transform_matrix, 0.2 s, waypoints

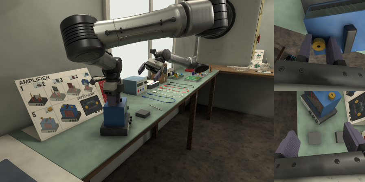R 404 -30 993, 14 80 -58, 96 4 29, 94. L 423 243 910, 0 0 -100, 21 -98 0, 33. Base. Camera -113 850 1209, 53 -79 -29, -83 -56 0
right matrix: -0.255 0.956 0.145 0.404 0.593 0.036 0.804 -0.030 0.764 0.291 -0.576 0.993; gripper: 0.094
left matrix: 0.977 0.215 0.001 0.423 0.215 -0.977 -0.003 0.243 0.001 0.004 -1.000 0.910; gripper: 0.033
base: 0.000 0.000 0.000

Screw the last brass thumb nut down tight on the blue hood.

right matrix: -0.255 0.956 0.145 0.405 0.593 0.036 0.804 -0.031 0.764 0.291 -0.576 0.993
left matrix: 0.424 0.906 0.003 0.422 0.906 -0.424 -0.002 0.244 -0.001 0.004 -1.000 0.910; gripper: 0.034
